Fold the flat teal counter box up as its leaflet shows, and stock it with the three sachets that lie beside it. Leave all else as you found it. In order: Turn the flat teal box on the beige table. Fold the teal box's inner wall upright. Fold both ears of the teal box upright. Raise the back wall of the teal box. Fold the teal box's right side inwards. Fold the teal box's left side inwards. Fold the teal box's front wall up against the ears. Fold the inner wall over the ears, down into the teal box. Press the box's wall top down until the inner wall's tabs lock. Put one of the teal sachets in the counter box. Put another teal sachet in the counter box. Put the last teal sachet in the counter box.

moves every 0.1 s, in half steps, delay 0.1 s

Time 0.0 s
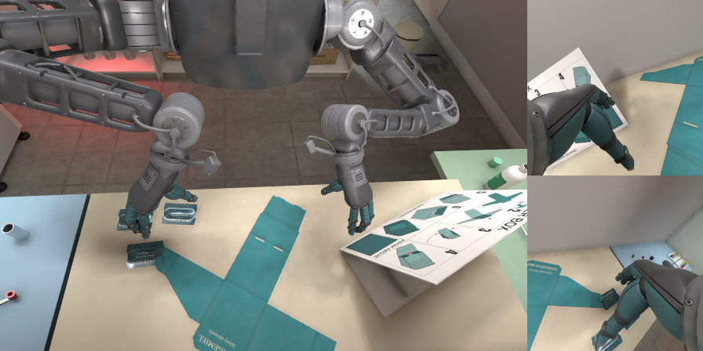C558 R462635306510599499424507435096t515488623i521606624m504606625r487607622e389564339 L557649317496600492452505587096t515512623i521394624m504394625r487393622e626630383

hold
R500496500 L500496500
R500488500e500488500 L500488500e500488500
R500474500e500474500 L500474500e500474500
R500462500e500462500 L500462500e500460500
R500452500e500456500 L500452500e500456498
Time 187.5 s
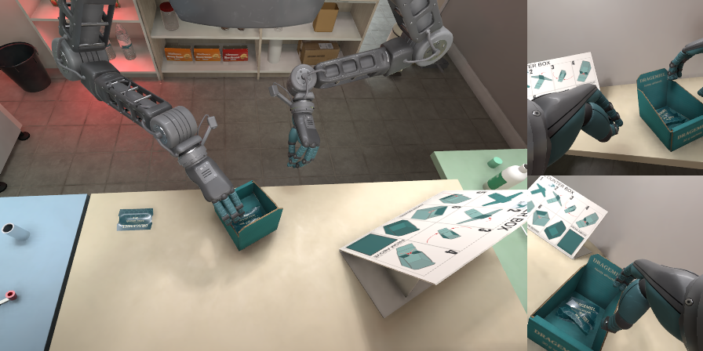C558 R485651319527595484556471422064t515507624i521586625m504586625r487587621e389614402 L532656356474586457453528584000t511457621i521451625m503448626r487449621e618604424

R408498473497510492500
R417514496498524496500
R423526516498534498500
R426528518498538500500
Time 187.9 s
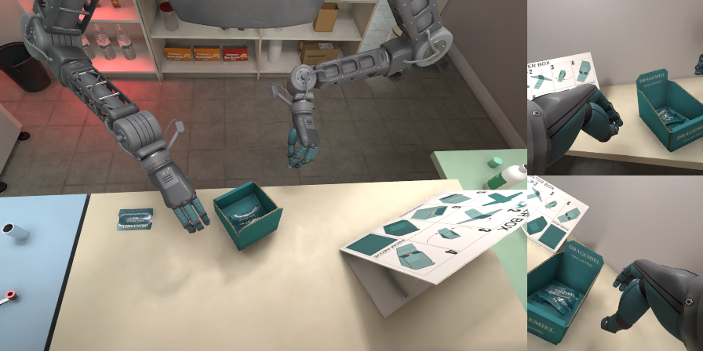C558 R470653317527594479544468416064t515507624i521586625m504586625r487587621e382607411 L532657356474586457453528584000t511457621i521451625m503448626r487449621e618604424

R421528514498538502500
R421528514498538502500
R423528516498538500500
R423528516498538500500
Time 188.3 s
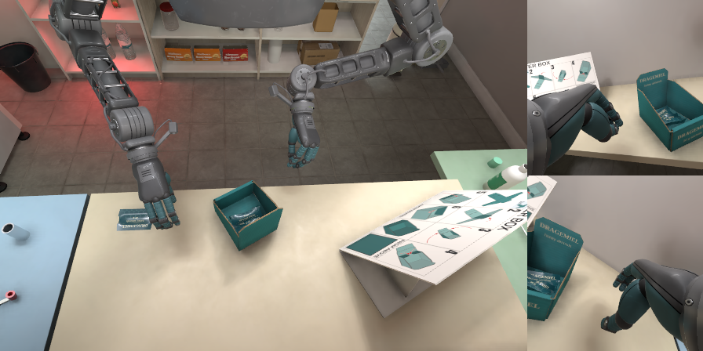C558 R453659320520594471520468407064t515507624i521586625m504586625r487587621e391607431 L532657356474586457453528584000t511457621i521451625m503448626r487449621e618604424

R423530514500534502500
R425534512506528503500
R429540509517518504500
R430544505527506503500
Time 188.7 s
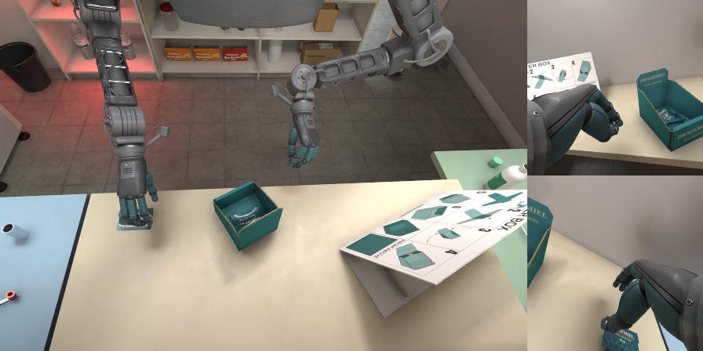C558 R438666322513595473501472404064t515507624i521586625m504586625r487587621e397606440 L532657356474586457453528584000t511457621i521451625m503448626r487449621e618604424

R440540502529498502500
R454530500524496501500
R474518501516498500500
hold
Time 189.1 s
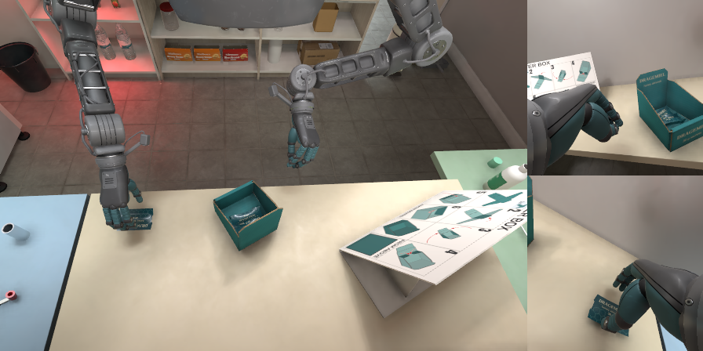C558 R428673323513599490503489401064t515507624i521586625m504586625r487587621e384601431 L532657356474586457453528584000t511457621i521451625m503448626r487449621e618604424

hold
hold
hold
hold
R500514500508500501500t500506500i500494500m500495500r500495500
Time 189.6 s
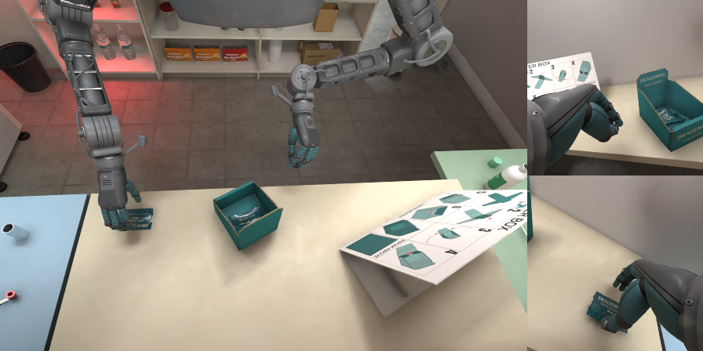C558 R428673323513599490503490401064t515507624i521586625m504586625r487586621e384601431 L532657356474586457453528584000t511457621i521451625m503448626r487449621e618604424

R498528498514498502500
R498534496512498500500t500506500i500495500m500495500r500495500
R498530500t500505500i500495500m500495500r500495500
R500526502i500495500m500495500r500495500
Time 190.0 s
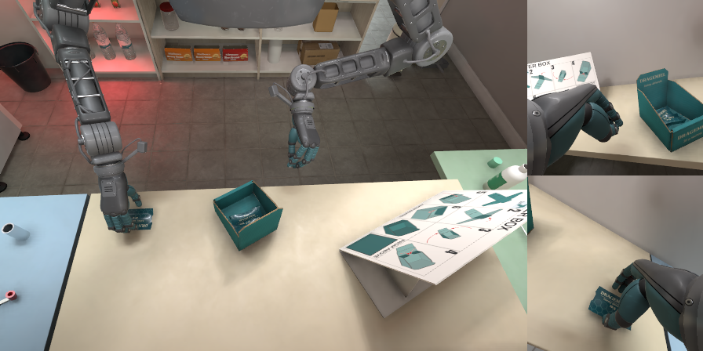C558 R428679324513599497504497400049t515515624i521578625m504579625r487579621e382602426 L532657356474586457453528584000t511457621i521451625m503448626r487449621e618604424

R500518502t500504500i500495500m500495500r500495500
R500510498t500504500i500495500m500495500r500495500
Rt500504500i500495500m500496500r500495500
Rt500504500i500495500m500496500r500495500
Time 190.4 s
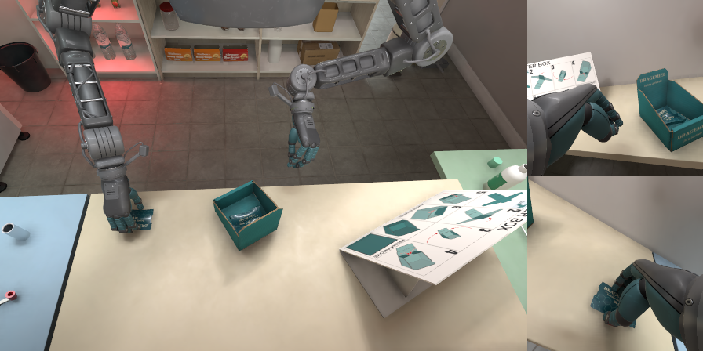C558 R428681324513599497504497400040t515519624i521573625m504573625r487574621e383603426 L532657356474586457453528584000t511457621i521451625m503448626r487449621e618604424

Rt500504500i500496500m500496500r500495500
Rt500504500i500496500m500496500r500495500
Rt500504500i500496500m500496500r500495500
Rt499504500i500496500m500496500r500495500
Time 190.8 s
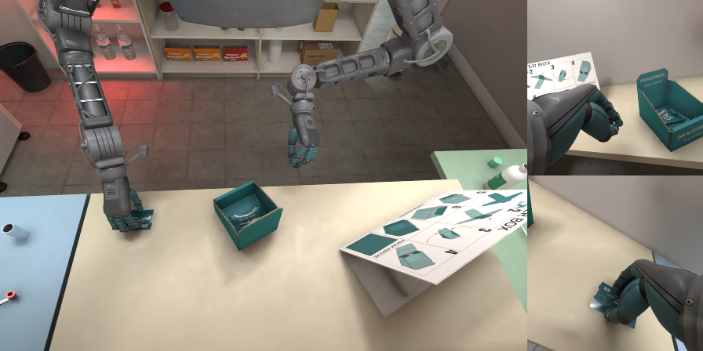C558 R428681324513599497504497400030t516523624i521567625m504568625r487567621e383603426 L532657356474586457453528584000t511457621i521451625m503448626r487449621e618604424

Rt499504500i500495500m500496500r500495500
Rt500505500i500495500m500495500r500495500
Rt500505500i500495500m500495500r500495500
Rt500505500i500495500m500495500r500495500
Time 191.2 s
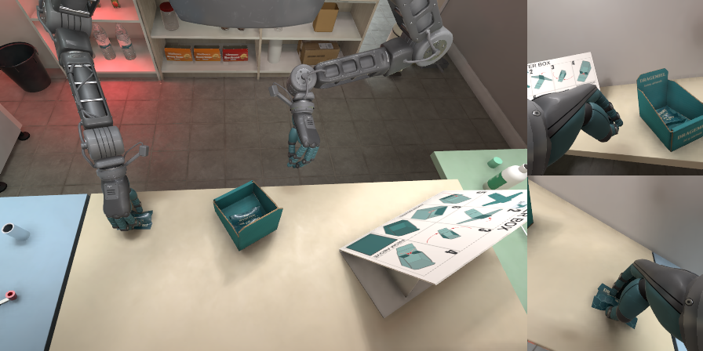C558 R428681323513599497504497400019t515528625i521561625m504563625r487560622e383603426 L532657356474586457453528584000t511457621i521451625m503448626r487449621e618604424

R500500502t500505500i500495500m500495500r500495500
Rt500506500i500495500m500495500r500495500
R500500500t500506500i500494500m500495500r500495500
Rt500506500i500494500m500494500r500495500
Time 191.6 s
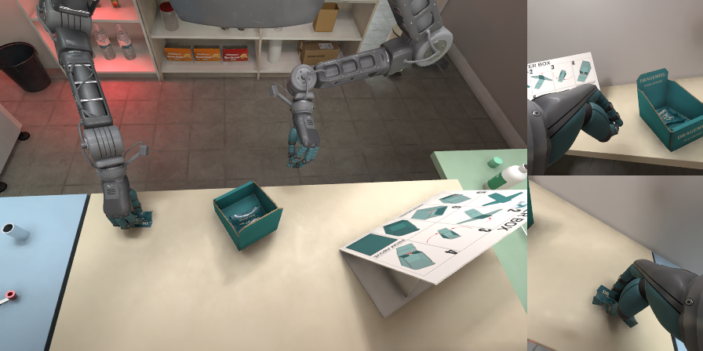C558 R428681324513599497504497400010t515532625i521557626m504558626r487555622e383603426 L532657356474586457453528584000t511457621i521451625m503448626r487449621e618604424

R500500500t500508499i500493499m500494499r501494500
Rt500504499i500491498m500493499r501494500
Rm500493499
Ri499497499m500493499
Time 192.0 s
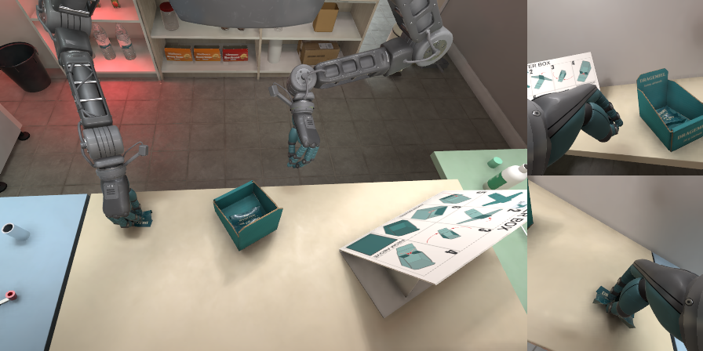C558 R428681323513599497504497400007t515531626i522551626m503554627r488548622e383603426 L532657356474586457453528584000t511457621i521451625m503448626r487449621e618604424

Rt500507498i499497499m501497499
Rt500513497i499495498m501497498
Rt501518495i499492497m501495497
Rt501521494i499491497
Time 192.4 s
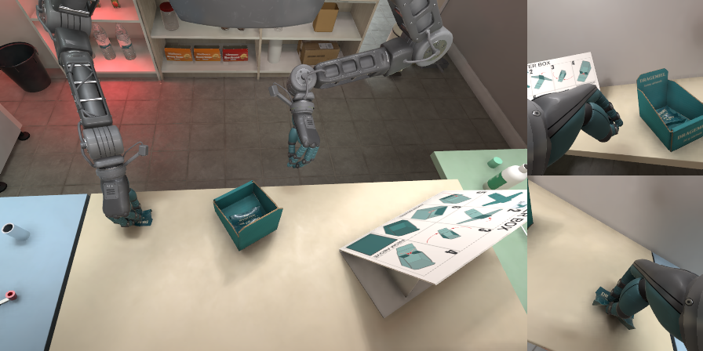C558 R427681323512599497504497400004t515531626i521548625m504553626r488547622e383603426 L532657356474586457453528584000t511457621i521451625m503448626r487449621e618604424

hold
R502496502498500500500e498496500
R502480502494500501500
R506462503490502499500
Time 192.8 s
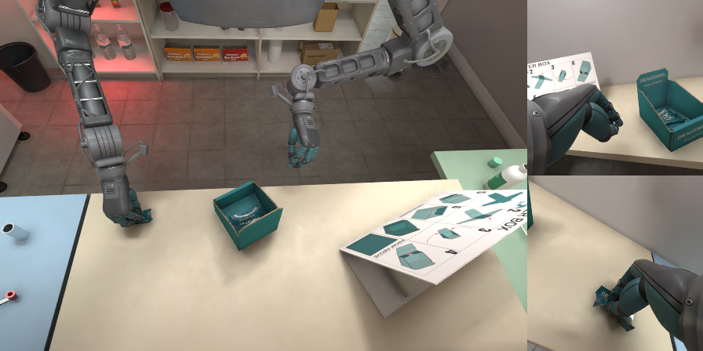C558 R428678324512599494504494400004t516533626i521550626m504554627r488547622e383602427 L532657356474586457453528584000t511457621i521451625m503448626r487449621e618604424

R521448503484502498500
R533442504482502498500
R537444503482502500500
R531454502486502500500i499490496
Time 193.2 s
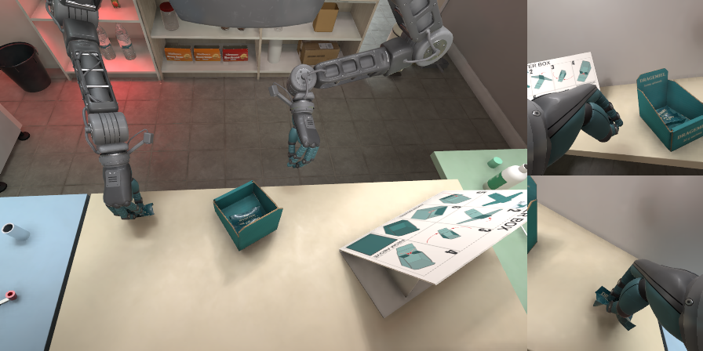C558 R433668324513598484502483401004t516533625i521550626m504554627r488547622e388602435 L532657356474586457453528584000t511457621i521451625m503448626r487449621e618604424

R518474502
R506492501496500501500m501493496
R500500498498500500500
hold
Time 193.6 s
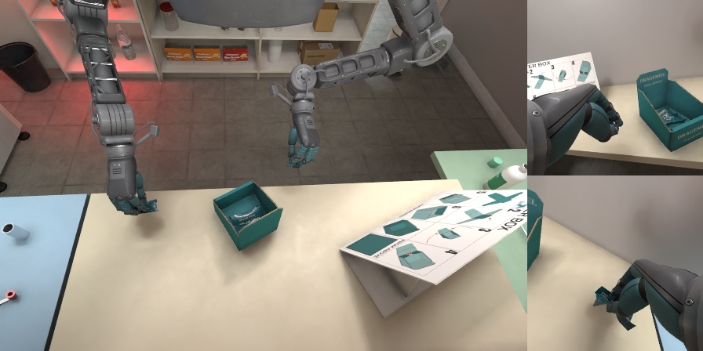C558 R435665324513597480502479402004t515534625i520551626m504554627r488547622e391603438 L532657356474586457453528584000t511457621i521451625m503448626r487449621e618604424

hold
Rm500493497
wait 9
R523490493498488498500
R546480484496476499500
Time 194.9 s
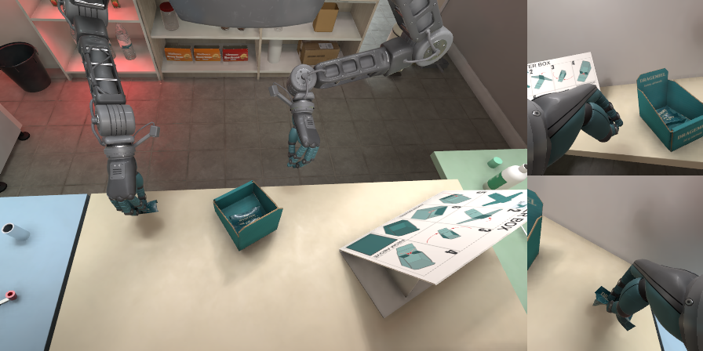C558 R435665324513597480502479402004t515534625i520550626m504554627r488547622e390603436 L532657356474586457453528584000t511457621i521451625m503448626r487449621e618604424

R563470476494468497500
R571468475494464497500
R575468474493462495500
R575468472493462495500
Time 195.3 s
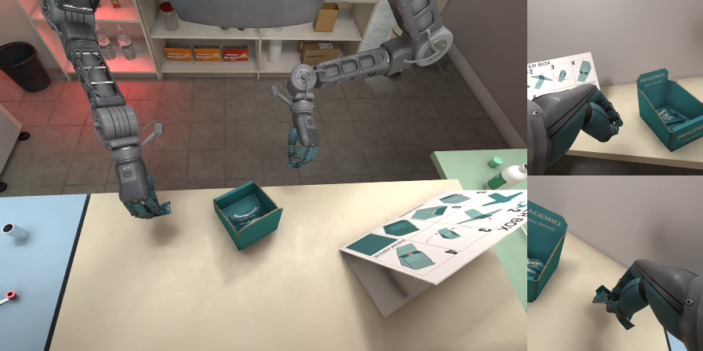C558 R449659319520596479524475406004t516534625i520551626m504553626r488547622e381602423 L532657356474586457453528584000t511457621i521451625m503448626r487449621e618604424

R575468472493462495500
R574470477494462497500
R574474482494464497500
R580478492494468497500
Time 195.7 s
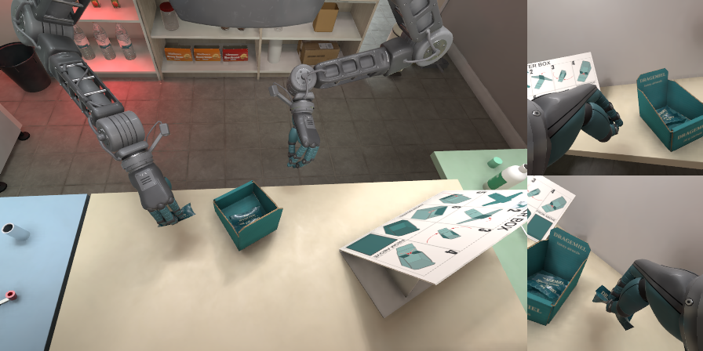C558 R467652314528594481550469419003t516534625i520551626m504553626r488547622e376601404 L532657356474586456453528584000t511457621i521451625m503448626r487449621e618604424

R590486509498480502500
R602492525503494508500
R610498538505500509500
R606504541507502509500e593570504
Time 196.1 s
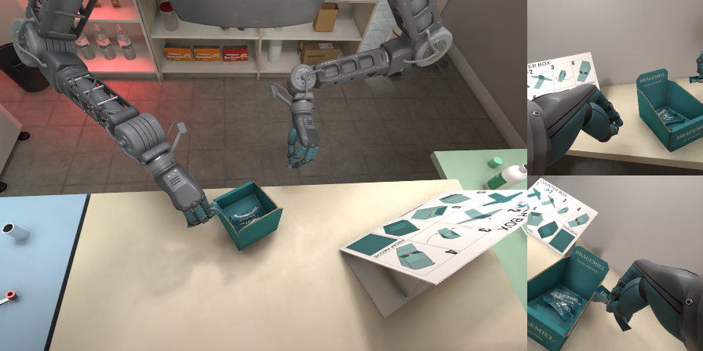C558 R484650317527595484557471423003t516534625i520551626m504553626r488547622e388613400 L532657356474586457453528584000t511457621i521451625m503448626r487449621e618604424

R594518538507502511500
R583534532507502511500
R555558521507500509500
R527576507509500507500
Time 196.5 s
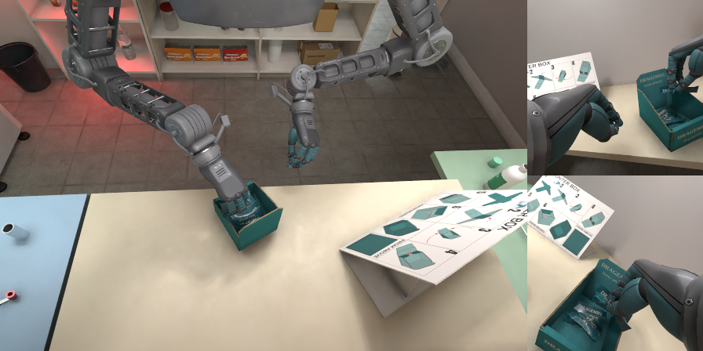C558 R504657325519598489558480421003t515534625i520551626m504553626r488547622e405622400 L532657356474586457453528584000t511457621i521451625m503448626r487449621e618604424

R504578499507498505500
R500568498504498503500
R500556500502500502500
R500544500
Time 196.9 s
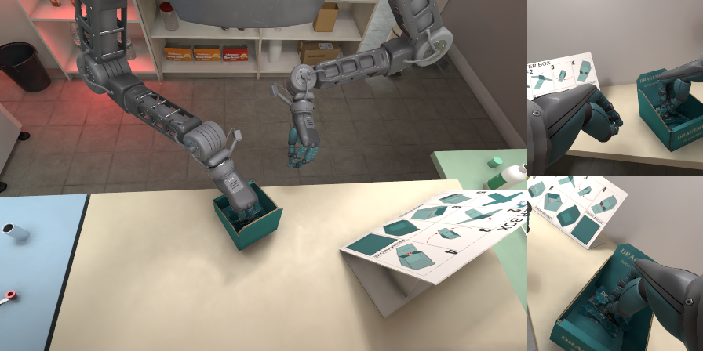C558 R504670325516598493560484421003t515534625i520551626m504553626r488547622e408624400 L532657356474586457453528584000t511457621i521451625m503448626r487449621e618604424

R500526500
hold
hold
hold
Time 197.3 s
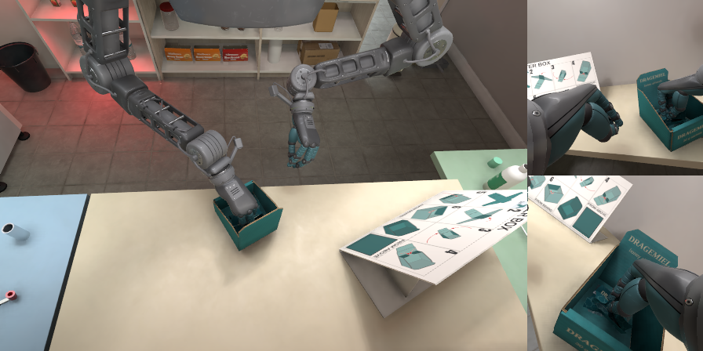C558 R504674325516598493559485421002t514535625i520551626m504553626r488547622e408624401 L532657356474586457453528584000t511457621i521451625m503448626r487449621e618604424

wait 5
Rt503516495i500490496
Rt502507497i501499499m500502499r499508501
Rt501491500i501515502m500512500r499520501
Rt501480500i500527500m500523500r499528500
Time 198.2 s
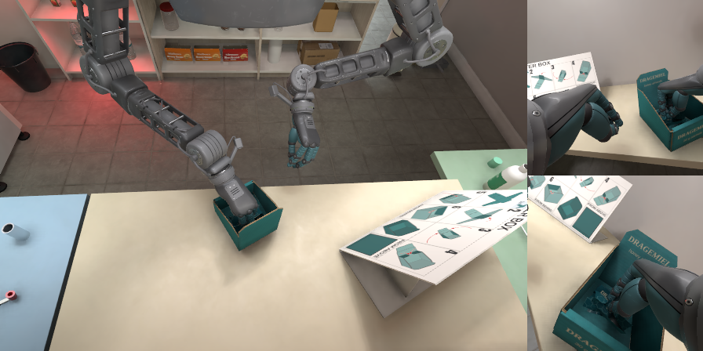C558 R504674325516598493559485421003t514535624i522552626m504555626r487552622e408624401 L532657356474586457453528584000t511457621i521451625m503448626r487449621e618604424

Rt501478500i499524499m500519499r501519499
Rt500487499i499515498m500514499
Rr500506499
Rt500499500
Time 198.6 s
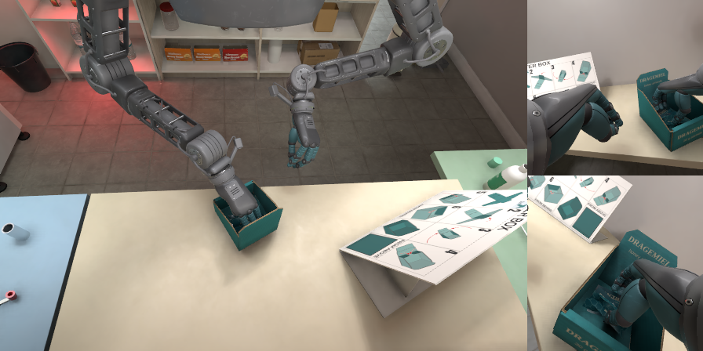C558 R504674325516598493559485421049t515515624i521579625m504578625r488576622e408624401 L532657356474586457453528584000t511457621i521451625m503448626r487449621e618604424

Rr500504500
hold
hold
hold
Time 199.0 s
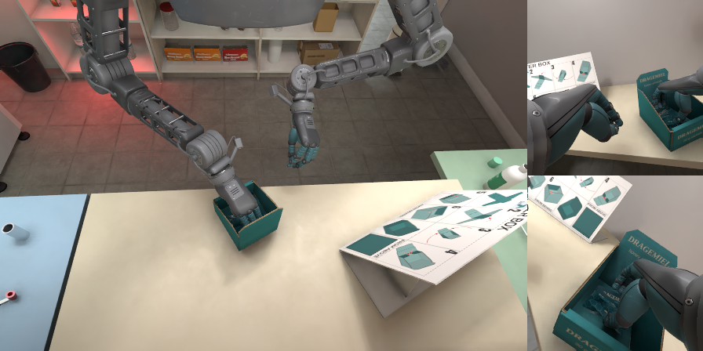C558 R504674325516598493559485421051t515514624i521580625m504579625r488580622e408624401 L532657356474586457453528584000t511457621i521451625m503448626r487449621e618604424

hold
R500498500
R500496500
R500492500
R500486500
R502474498
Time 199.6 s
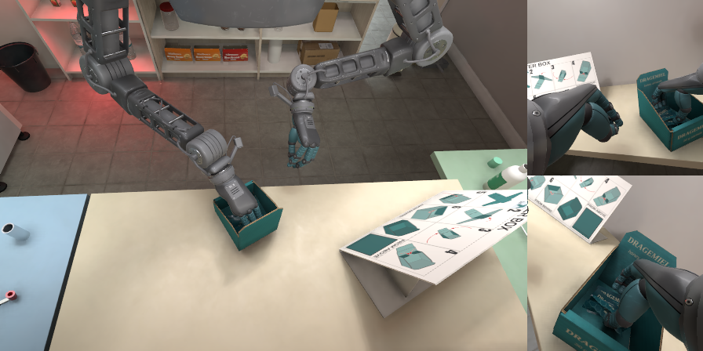C558 R504673325516598493559484421051t515514624i521580625m504579625r488580622e408624400 L532657356474586457453528584000t511457621i521451625m503448626r487449621e618604424

R503462494498500498500
R503450494496500497500
R498442498496500497500
R482430502493500493500
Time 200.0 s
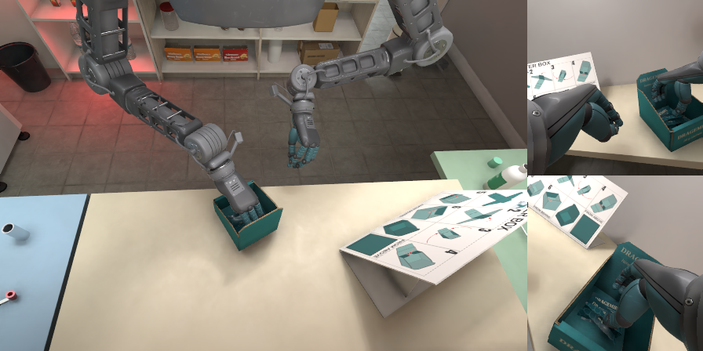C558 R505663324518598491559482421051t515514624i521580625m504579625r488580622e407623400 L532657356474586457453528584000t511457621i521451625m503448626r487449621e618604424

R462426501491502489500
R430446487491502489500
R407470469495502489500
R394486457497500490500
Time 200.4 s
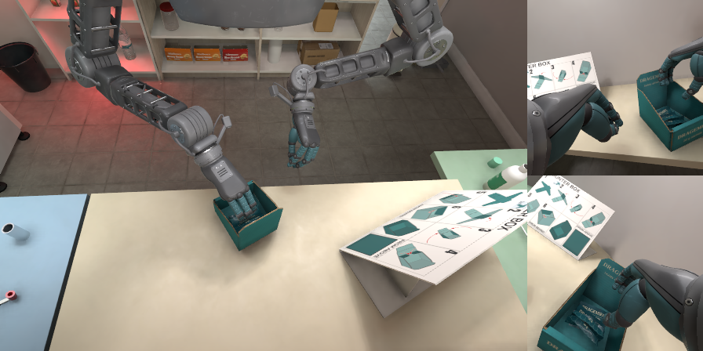C558 R495652323524596485557474422051t515514624i521580625m504579625r488580622e393616402 L532657356474586457453528584000t511457621i521451625m503448626r487449621e618604424

R394492457498500488500
R405504466506498483500
R420516474515494478500
R434520476517494478500
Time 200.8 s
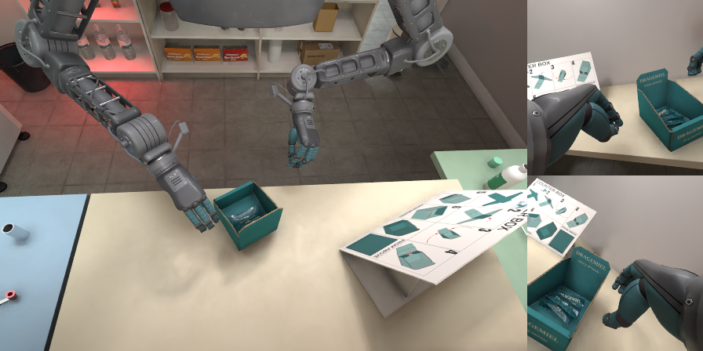C558 R474652315536593490555470422051t515514624i521580625m504579625r488580622e374600395 L532657356474586457453528584000t511457621i521451625m503448626r487449621e618604424

R445518479516496480500
R454516486514496482500
R462512489511496489500
R470508490507500493500
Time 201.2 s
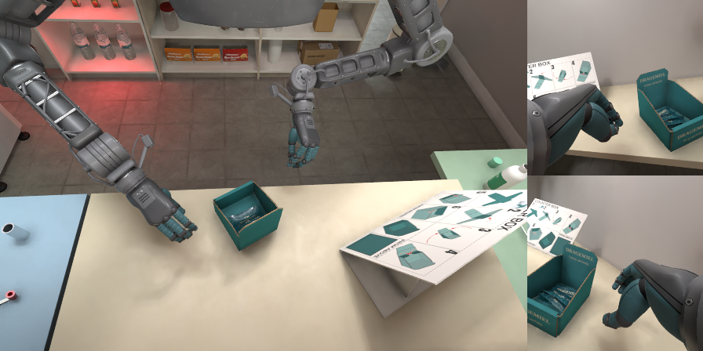C558 R465655312547588499554471421051t515514624i521580625m504579625r488580622e365583383 L532657356474586457453528584000t511457621i521451625m503448626r487449621e618604424

R481508496507500495500
R486508498507500495500e496482484
R487504494503500496500e499492492
hold
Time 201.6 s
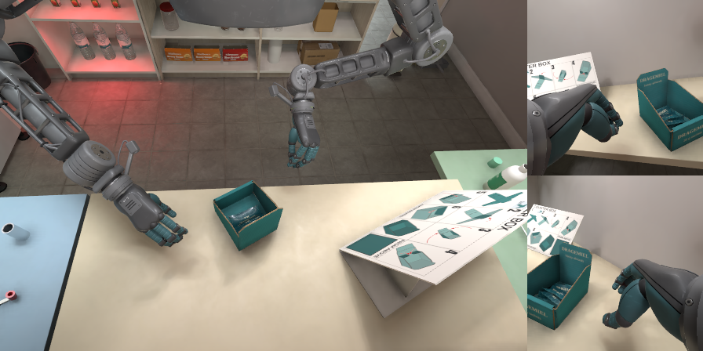C558 R461657311550587503553472420051t515514624i521580625m504579625r488580622e364578379 L532657356474586457453528584000t511457621i521451625m503448626r487449621e618604424

hold
R502500502
hold
Lt499504500i500499500m500498500r500497501
Lt499514501i501488502m500489501r499488501
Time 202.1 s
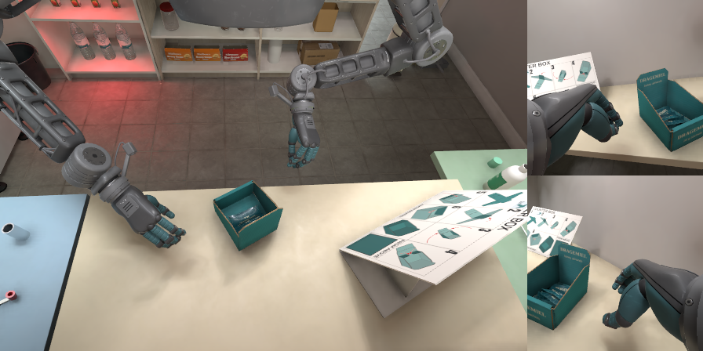C558 R461657311550586503553472420051t515514624i521580625m504579625r488580622e364578379 L532657356474586457453528584000t510457621i521451625m503448626r487449622e618604424

Lt499523502i500480502m499484501r500483501
Lt501521501i500479500m500484500r500481500
Lt502513501i499486499m501487499r501489499
Lt502505501m501492499r500493499
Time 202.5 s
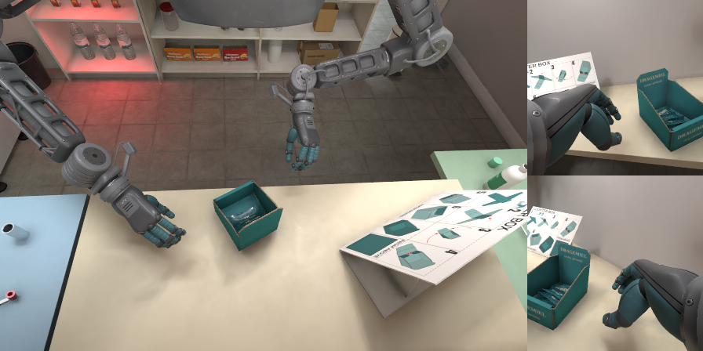C558 R461657311550586503553472420051t515514624i521580625m504579625r488580622e364578379 L532657356474586457453528584037t511481623i521429626m503429626r487428622e618604424

Lt502501501
hold
Lt502499501
hold
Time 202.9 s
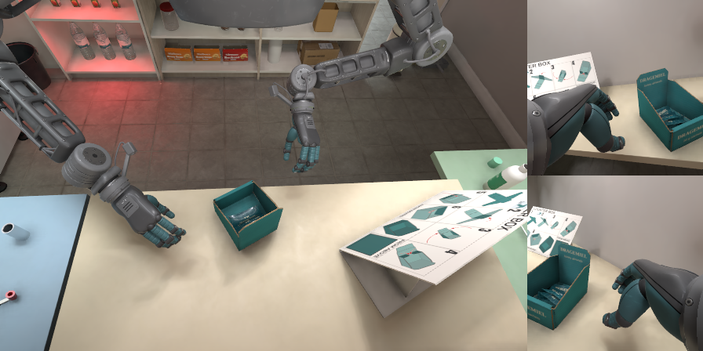C558 R461657311551586503553472420051t515514624i521580625m504579625r488580622e364578379 L532657356474586457453528584041t512482624i521426626m503425626r487425622e618604424

hold
Lt501500500
hold
Lt501500500
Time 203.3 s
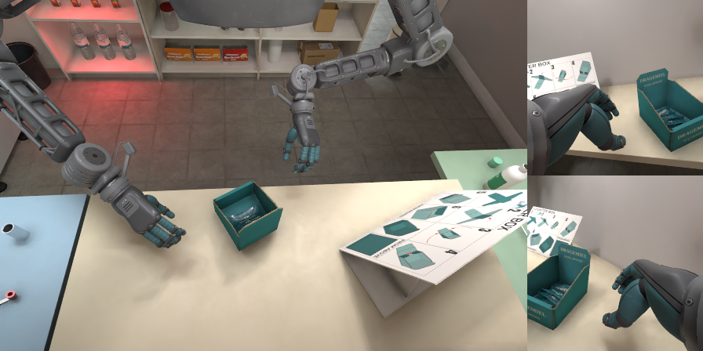C558 R461657311551586503553472420051t515514624i521580625m504579625r488580622e364578379 L532657356474586457453528584040t514481624i521426626m503425626r487425622e618604424

hold
hold
hold
hold
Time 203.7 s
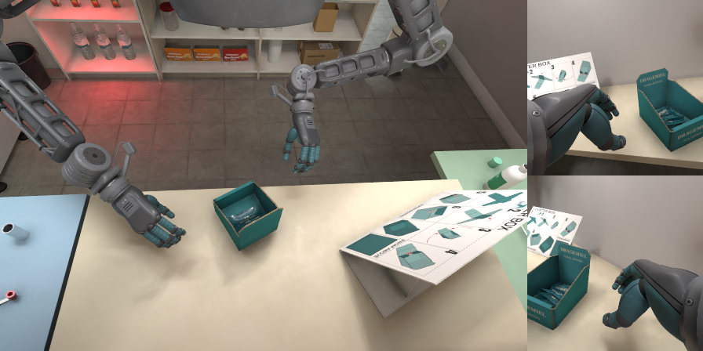C558 R461657311551586503553472420051t515514624i521580625m504579625r488580622e364578379 L532657356474586457453528584041t514481624i521426626m503425626r487425622e618604424

done
